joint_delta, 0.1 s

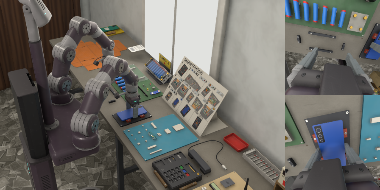R joints -37 49 13 80 0 38 36, 437 98 28, 0 0 -100, 1 -100 0, 76. L joints 25 20 18 102 0 39 -25, 407 349 134, 0 0 -100, 0 -100 0, 94. Torso joints 677. Base. Camera -308 -1447 1354, 38 72 -58, 89 -46 0

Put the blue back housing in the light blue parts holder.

R500498498500500505500490 L500499500501500500500500 B500500500
